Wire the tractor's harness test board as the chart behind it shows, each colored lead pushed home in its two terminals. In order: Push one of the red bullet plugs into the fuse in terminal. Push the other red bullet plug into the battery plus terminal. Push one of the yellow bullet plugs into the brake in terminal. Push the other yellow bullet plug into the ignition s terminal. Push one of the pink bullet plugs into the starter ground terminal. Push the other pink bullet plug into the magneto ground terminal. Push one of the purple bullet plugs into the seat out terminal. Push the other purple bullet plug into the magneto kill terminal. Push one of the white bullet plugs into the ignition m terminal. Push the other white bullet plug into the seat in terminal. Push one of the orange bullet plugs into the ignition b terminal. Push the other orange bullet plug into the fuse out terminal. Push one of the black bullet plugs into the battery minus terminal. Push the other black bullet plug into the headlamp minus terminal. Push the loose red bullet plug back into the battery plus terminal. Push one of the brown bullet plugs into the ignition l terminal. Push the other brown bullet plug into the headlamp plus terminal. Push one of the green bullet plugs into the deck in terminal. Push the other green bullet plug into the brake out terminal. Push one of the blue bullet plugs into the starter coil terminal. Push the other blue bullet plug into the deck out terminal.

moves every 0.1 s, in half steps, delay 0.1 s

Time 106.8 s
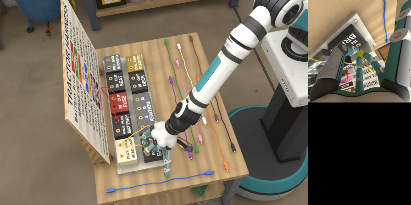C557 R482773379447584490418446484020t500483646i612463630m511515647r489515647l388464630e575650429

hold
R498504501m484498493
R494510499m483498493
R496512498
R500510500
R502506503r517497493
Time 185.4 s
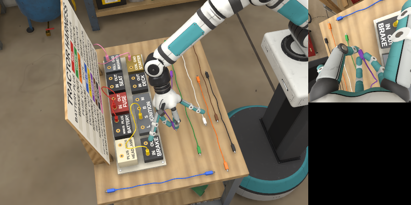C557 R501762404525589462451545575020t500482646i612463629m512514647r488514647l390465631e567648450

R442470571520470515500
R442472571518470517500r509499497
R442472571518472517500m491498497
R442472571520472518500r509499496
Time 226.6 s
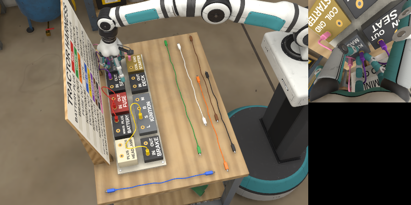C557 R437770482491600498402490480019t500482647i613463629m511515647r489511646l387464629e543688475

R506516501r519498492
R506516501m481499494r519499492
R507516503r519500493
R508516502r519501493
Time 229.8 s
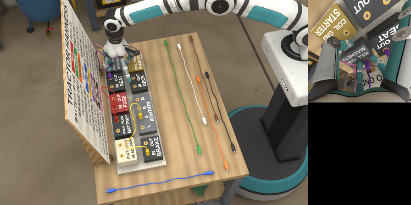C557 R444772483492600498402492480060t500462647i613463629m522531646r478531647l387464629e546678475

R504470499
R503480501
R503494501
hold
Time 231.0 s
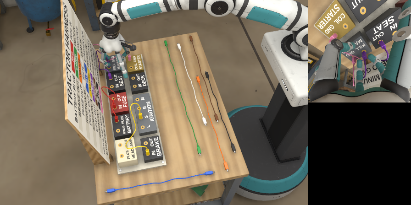C557 R440765483492600498402492480043t500471647i613463629m518525647r483523647l387464629e545681475

R489496498t500505500m496495500r504495500
R489500498t500505500m496495500r504495500
R489498498t500505500m496495500r504495500
R490498500t500505500m496495500r504495500
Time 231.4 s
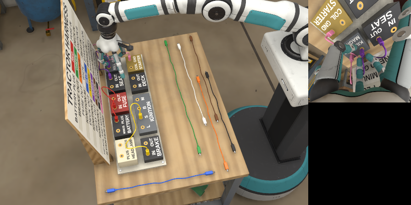C557 R437765482492600498402492480029t500477647i613463629m514519647r488517647l387464629e543688475

R490498500t500505500m496495499r504495499
R489498498t500505500m496495499r504495499
R492498498t500505500m497495500r504495500
R497498499t500505500m497496500r503496500
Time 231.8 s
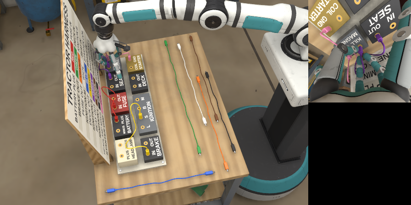C557 R434765482492600498402492480016t500483647i613463629m510514647r492511647l387464629e541699475

Rt500505500m497495500r502497500
Rt500505500m497495500
Rt500504498m497496498r503496498l501500501
R504502499t500511494i496502504m493491494r507490494l505501504
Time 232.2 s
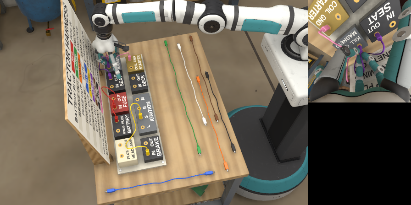C557 R434764482492600498402492480006t500489647i613463629m507509647r494508647l387464629e541700475

R504506499t500502499i500501500m498498498r501498499l500499500
R504508499t500498501i501500499r500501500l499500499
R506512498t500502498i499500500m498497498r502498498l500501500
R506516498t500507496i494502505m495494496r505494496l505502504
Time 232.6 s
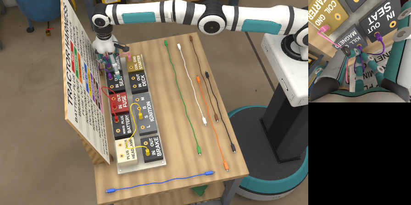C557 R434765481491600498402491480001t500490645i611464630m506507645r495505645l389464631e541700474

R506518501t500511494i494502505m494492495r506493495l506502505
R506520501t500514492i494502505m492490493r508491493l506502505
Rt500514491i494502505l506502505
R507518503t500513492i494502504l506502505
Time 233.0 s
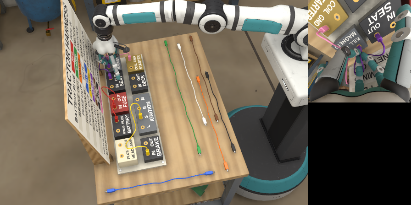C557 R434766481491600498402491480000t500491645i605466636m505506645r495505645l395466636e541700474

R508514502i494502504m493491494r507492494l506502504
Rt500512493i493502504m493492494l506502504
R508514502t500511493i493502504l507502504
Ri493502504r506493494l507502504
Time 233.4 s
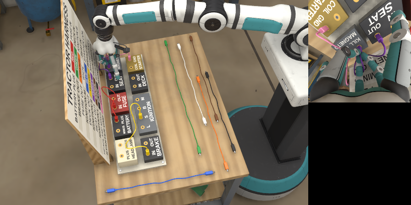C557 R434766481491600498402491480000t500491645i597469641m505506645r495505645l402468641e541698474

Rt500510494i494502503m494492495r506493495l507502504
Ri495502503m494493495l506502503
Ri496501502
Rl503501501
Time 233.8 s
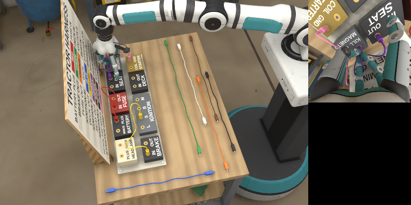C557 R434766481491600498402491480000t500491645i590471645m505507645r495505645l411471645e541697474

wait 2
R507508500t500503497i506498497m498498498r502499498l494498497
R506504501t500491500i513496492m506508501r494509501l487496492
R506498501t500482502i520494487m511515502r489516502l482494489
R506492501t500481502i514496491m512517502r488518502
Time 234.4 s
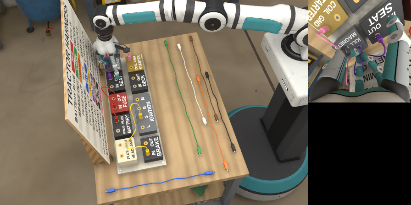C557 R434767482492600498402491480006t500487644i597468641m507509644r494508644l403469641e541698475

R504488499t500488502i510497493r490515502l490497492
R504492499t500496500i506498495m504505501r493511501l492497493
R506496501l494498495
R508496502
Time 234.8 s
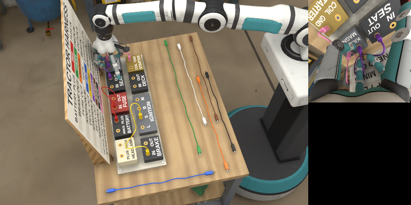C557 R434765481492600498402492480043t500472647i611464631m517523647r482525646l388464630e541698474

R508494502m499500500
R507492500r500501500
R506496501r501500500
R506494501r501499500
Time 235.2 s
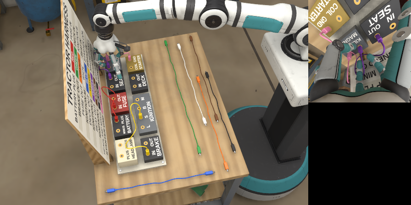C557 R435765482492600498402492480044t500472646i612464630m517523647r481527647l387463629e542694474

R508494502r501498500
Rr502498500
Rr502498500
Rr501498500
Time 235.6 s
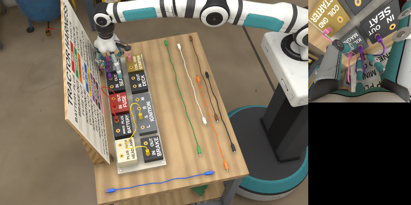C557 R436764482492600498402492480042t500472646i612464630m516523647r483524647l387463629e542692475

Rr501498500
hold
R504494499
R504476499
R507454500500502500500
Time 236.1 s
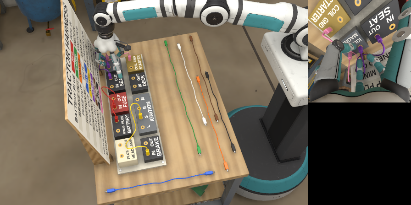C557 R436762482492600498402492480040t500472646i612464630m516523647r484523646l387463629e542691474

R515436494502510499500
R524426489501516497500
R535426481501520494500
R548436475500524493500
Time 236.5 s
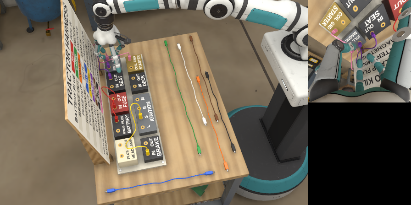C557 R440747479494600500401494491040t500472646i612464630m516523647r484523646l387463629e546678473

R560450467500526493500
R567462464500526493500
R571476462500526493500
R572488461499526491500
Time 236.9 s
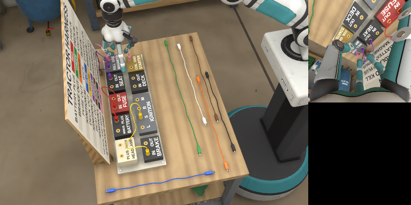C557 R454739471498600501401498511040t500472646i612464630m516523647r484523646l387463629e556659469

R574498460498526489500
R572504461498526489500
R572508461496526491500
R572512461495526489500
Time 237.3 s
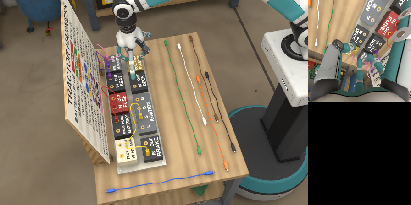C557 R470740462505600498405505531040t500472646i612464630m516523647r484523646l387463629e565648466

R572516464495526489500
R571520462495526489500
R569522463494526487500
R569522463493526486500
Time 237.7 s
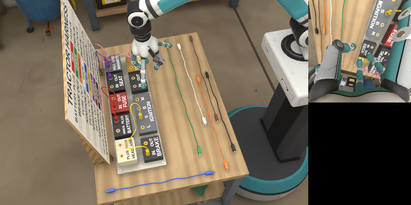C557 R486745453512599493414514549040t500472646i612464630m516523647r484523646l387463629e571642464

R569524466491524487500
R569526466488524486500
R569526466488526486500
R567528464488526486500
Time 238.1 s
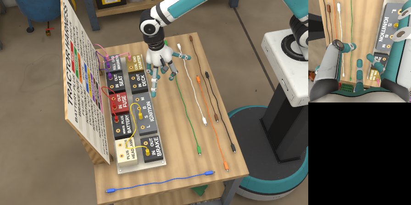C557 R501751445520596483427527563040t500472646i612464630m516523647r484523646l387463629e576638463

R567530464487526487500
R569532466484526487500
R566532465483526485500
R564534466483526485500
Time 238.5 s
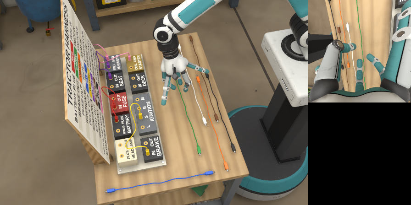C557 R515758436525591468445541573040t500472646i612464630m516523647r484523646l387463629e579636463

R562540467482526488500
R561542469481526489500
R558546468479526490500
R554552469477526491500
